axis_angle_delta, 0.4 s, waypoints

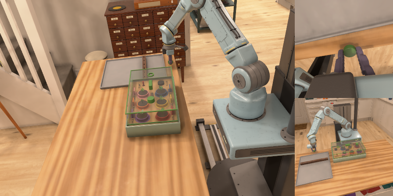R 351 -466 46, 0 0 -100, 1 -100 0, 28. Base. Camera 436 912 760, 5 -82 -57, -99 2 -11

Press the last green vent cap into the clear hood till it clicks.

position: 2.2 5.1 5.9; gripper: 1.8
base: 0.0 0.0 0.0
